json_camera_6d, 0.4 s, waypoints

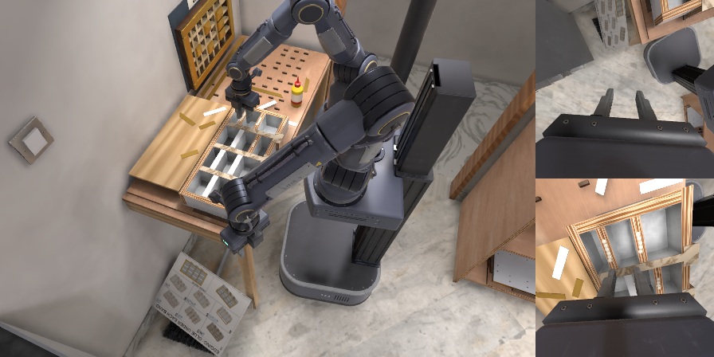R -85 -221 1281, 1 57 82, 85 43 -31, 31. L -49 167 888, 2 56 83, 72 -58 37, 40. Base. Camera 1879, -2 -56 -83
{"right": {"position": [-0.085, -0.221, 1.281], "rotation": [0.529, -0.702, 0.476, 0.848, 0.430, -0.308], "gripper": 0.031}, "left": {"position": [-0.049, 0.167, 0.888], "rotation": [-0.689, -0.594, 0.415, 0.724, -0.580, 0.372], "gripper": 0.040}, "base": [0.000, 0.000, 0.000]}

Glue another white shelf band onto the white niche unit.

{"right": {"position": [-0.033, -0.324, 1.367], "rotation": [0.807, -0.493, 0.325, 0.590, 0.661, -0.463], "gripper": 0.031}, "left": {"position": [-0.049, 0.167, 0.888], "rotation": [-0.689, -0.594, 0.416, 0.724, -0.580, 0.373], "gripper": 0.040}, "base": [0.000, 0.000, 0.000]}
